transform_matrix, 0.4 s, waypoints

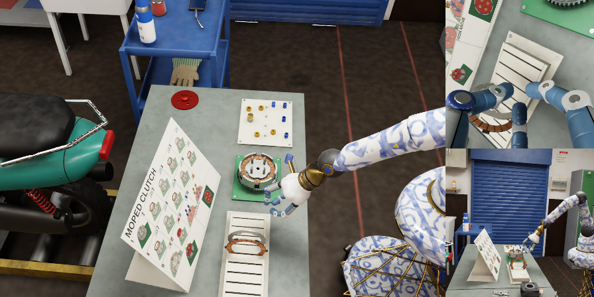R 603 -52 139, 52 -15 -84, -77 35 -53, 17, tips 0 -16 147, 14 8 146, -15 8 146. Base. Camera 835 617 1212, -9 -64 -76, -99 15 -1
matrix: -0.376 -0.770 0.516 0.603 -0.924 0.353 -0.145 -0.052 -0.070 -0.531 -0.844 0.139; gripper: 0.017; thumb: 0.000 -0.016 0.147; index: 0.014 0.008 0.146; middle: -0.015 0.008 0.146
base: 0.000 0.000 0.000

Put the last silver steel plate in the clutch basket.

matrix: -0.502 -0.688 0.524 0.637 -0.752 0.646 0.127 0.005 -0.426 -0.330 -0.842 0.148; thumb: 0.000 -0.016 0.146; index: 0.015 0.008 0.146
